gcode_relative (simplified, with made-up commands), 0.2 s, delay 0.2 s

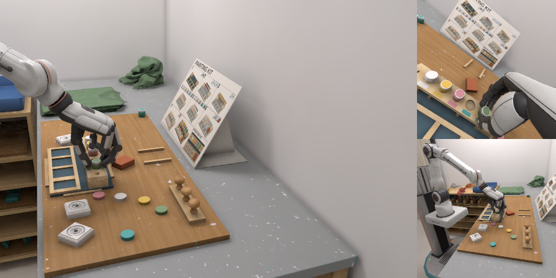R 579 57 880, 0 0 -100, 97 23 0, 22, tips 21 43 177, 33 84 178, 9 88 178, -14 61 79, -32 59 72. Base. Camera 733 -1030 1416, 14 91 -40, 99 -14 4

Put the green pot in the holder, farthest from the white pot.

G91 G1 X0.0 Y0.0 Z0.0 A0.0 B0.0 C0.0 S30.5
M100 (thumb) -0.1 -3.6 0.0
M100 (index) 0.0 4.3 0.0
M100 (middle) 0.0 3.4 0.0
M100 (ring) 0.1 -0.7 1.2
